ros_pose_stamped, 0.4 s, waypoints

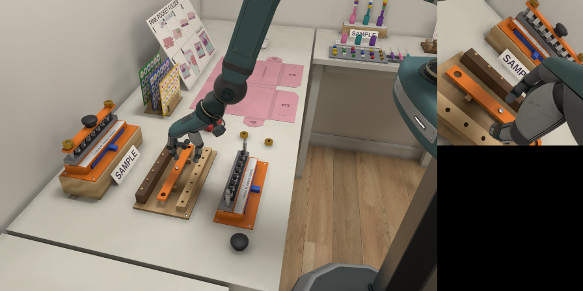R 610 -61 897, -1 0 -100, 99 -14 -1, 22, tips 15 21 125, 15 73 126, 7 43 74. Base. Camera 469 657 1486, 6 -79 -60, -100 -8 0
pose: {position: {x: 0.6097, y: -0.0614, z: 0.8966}, orientation: {x: -0.755, y: -0.656, z: 0.003, w: 0.004}}
gripper: {position: 0.0218}
thumb: {thumb_x: 0.0149, thumb_y: 0.0212, thumb_z: 0.1245}
index: {index_x: 0.0151, index_y: 0.0725, index_z: 0.1258}
middle: {middle_x: 0.0066, middle_y: 0.0435, middle_z: 0.0745}
base: {forward: 0.0000, left: 0.0000, turn_left: 0.000}

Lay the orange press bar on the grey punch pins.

pose: {position: {x: 0.6414, y: -0.0848, z: 0.8719}, orientation: {x: -0.764, y: -0.645, z: 0.002, w: 0.001}}
gripper: {position: 0.0223}
thumb: {thumb_x: 0.0151, thumb_y: 0.0207, thumb_z: 0.1244}
index: {index_x: 0.0151, index_y: 0.0723, index_z: 0.1258}
middle: {middle_x: 0.0065, middle_y: 0.0436, middle_z: 0.0747}
base: {forward: -0.0007, left: 0.0000, turn_left: 0.000}
